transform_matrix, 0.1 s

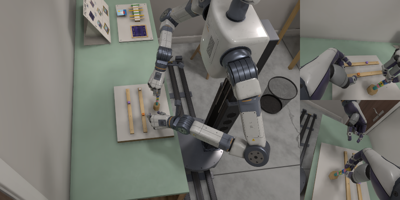R 338 -3 188, -1 0 -100, 47 88 -1, 4, tips 15 38 124, 24 56 125, 7 57 125, -10 42 57, -22 41 51. L 381 132 192, 7 -74 -67, -100 -10 0, 20, tips 15 -22 124, 15 -71 126, 6 -43 74, -10 -41 66, -21 -39 59. Base. Camera 541 828 1388, -10 -55 -83, -99 14 3
right matrix: -0.882 0.471 -0.011 0.338 0.471 0.882 -0.002 -0.003 0.009 -0.007 -1.000 0.188; gripper: 0.004; thumb: 0.015 0.038 0.124; index: 0.024 0.056 0.125; middle: 0.007 0.057 0.125; ring: -0.010 0.042 0.057; little: -0.022 0.041 0.051
left matrix: 0.065 -0.995 0.070 0.381 -0.668 -0.096 -0.738 0.132 0.741 0.001 -0.671 0.192; gripper: 0.020; thumb: 0.015 -0.022 0.124; index: 0.015 -0.071 0.126; middle: 0.006 -0.043 0.074; ring: -0.010 -0.041 0.066; little: -0.021 -0.039 0.059
base: 0.000 0.000 0.000

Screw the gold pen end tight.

right matrix: -0.540 0.841 -0.005 0.339 0.841 0.540 0.000 -0.002 0.002 -0.004 -1.000 0.188; gripper: 0.000; thumb: 0.017 0.051 0.120; index: 0.022 0.050 0.123; middle: 0.006 0.051 0.122; ring: -0.010 0.043 0.056; little: -0.021 0.042 0.051
left matrix: 0.065 -0.995 0.071 0.381 -0.668 -0.096 -0.738 0.132 0.741 0.001 -0.671 0.192; index: 0.015 -0.071 0.125
